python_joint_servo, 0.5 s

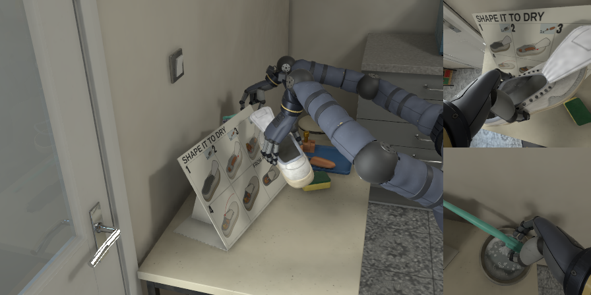R joints 103 45 -91 46 96 -60 26, 743 -415 149, 12 34 -93, 95 -32 1, 38, tips 15 20 124, 23 73 126, 6 73 125, -10 43 56, -22 41 51. L joints 119 15 -91 67 100 -98 81, 576 31 237, -29 -28 -91, -84 -38 39, 80, tips 15 -2 124, 21 -99 126, 4 -93 126, -13 -93 122, -28 -95 107. Torso joints 502. Camera 485 1271 905, 19 -86 -47, -98 -20 -4
right.servo_j([1.800, 0.787, -1.592, 0.798, 1.674, -1.048, 0.445])
right.gripper.move(0.038)
right.move_thumb(0.015, 0.020, 0.124)
right.move_index(0.023, 0.073, 0.126)
right.move_middle(0.006, 0.073, 0.125)
right.move_ring(-0.010, 0.043, 0.056)
right.move_little(-0.022, 0.041, 0.051)
left.servo_j([2.071, 0.261, -1.583, 1.166, 1.750, -1.704, 1.410])
left.gripper.move(0.080)
left.move_thumb(0.015, -0.002, 0.124)
left.move_index(0.021, -0.099, 0.126)
left.move_middle(0.004, -0.093, 0.126)
left.move_ring(-0.013, -0.093, 0.122)
left.move_little(-0.028, -0.095, 0.107)
torso.move(0.502)

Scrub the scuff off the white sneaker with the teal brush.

right.servo_j([1.879, 0.967, -1.459, 1.103, 1.759, -1.017, 0.405])
right.gripper.move(0.023)
right.move_thumb(0.018, 0.053, 0.113)
right.move_index(0.022, 0.054, 0.121)
right.move_middle(0.005, 0.056, 0.119)
right.move_little(-0.021, 0.041, 0.051)
left.servo_j([2.070, 0.267, -1.582, 1.176, 1.750, -1.700, 1.415])
left.gripper.move(0.064)
left.move_thumb(0.017, -0.044, 0.118)
left.move_index(0.020, -0.087, 0.129)
left.move_middle(0.006, -0.080, 0.125)
left.move_ring(-0.013, -0.090, 0.122)
torso.move(0.505)
